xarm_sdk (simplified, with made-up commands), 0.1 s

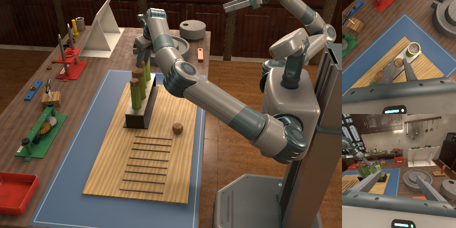R 308 -539 356, 94 14 -31, 6 -97 -25, 128. L 665 -167 220, 31 -21 -93, -56 -83 0, 30. Base. Camera 335 1169 996, 12 -78 -61, -99 -14 0
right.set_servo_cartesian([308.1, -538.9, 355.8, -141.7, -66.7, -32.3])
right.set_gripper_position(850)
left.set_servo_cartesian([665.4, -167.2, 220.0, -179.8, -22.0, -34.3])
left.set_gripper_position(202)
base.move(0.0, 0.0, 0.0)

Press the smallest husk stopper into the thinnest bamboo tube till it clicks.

right.set_servo_cartesian([310.3, -539.2, 355.6, -141.8, -66.7, -32.2])
left.set_servo_cartesian([667.1, -167.6, 219.5, -179.6, -20.8, -34.4])
left.set_gripper_position(139)
